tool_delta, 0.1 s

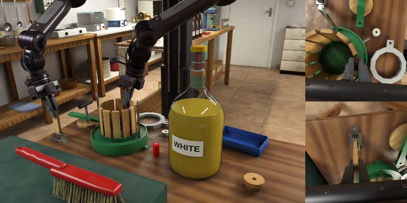R -387 397 941, 30 94 -17, 48 0 88, 9. L -111 365 969, -30 94 16, 47 -1 88, 9. Base. Camera 511, -1 36 93, 100 3 0

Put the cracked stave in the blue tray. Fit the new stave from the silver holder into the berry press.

R499501500500500500492 L499500501500500500492 B500500500
